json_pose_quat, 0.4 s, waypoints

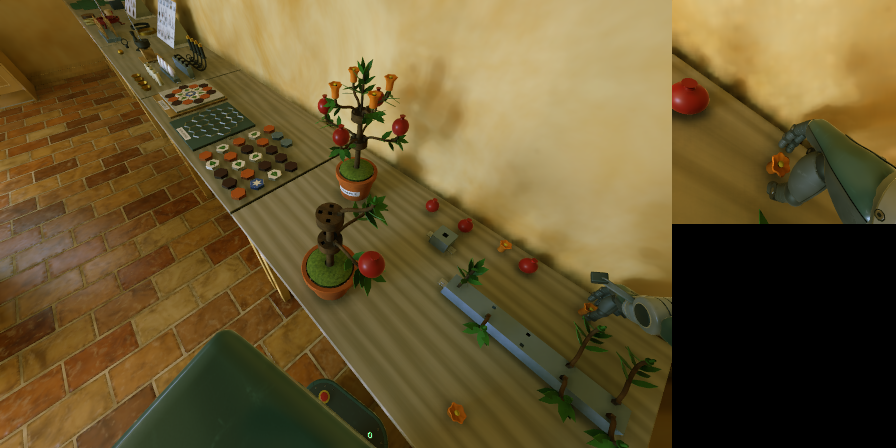R 679 -409 856, 0 0 -100, 96 -27 0, 52, tips 15 13 124, 24 80 125, 7 80 125, -10 40 65, -21 39 59. Base. Camera 116 36 1513, 50 34 -79, 56 -83 0
{"arm": {"position": [0.679, -0.409, 0.856], "rotation": [0.002, -0.798, -0.603, -0.001], "gripper": 0.052, "thumb": [0.015, 0.013, 0.124], "index": [0.024, 0.080, 0.125], "middle": [0.007, 0.080, 0.125], "ring": [-0.010, 0.040, 0.065], "little": [-0.021, 0.039, 0.059]}, "base": [0.000, 0.000, 0.000]}

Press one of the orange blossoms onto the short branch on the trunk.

{"arm": {"position": [0.679, -0.409, 0.841], "rotation": [-0.001, -0.798, -0.603, -0.002], "gripper": 0.047, "thumb": [0.015, 0.014, 0.124], "index": [0.024, 0.079, 0.125], "middle": [0.007, 0.079, 0.125], "ring": [-0.010, 0.040, 0.066], "little": [-0.021, 0.040, 0.059]}}
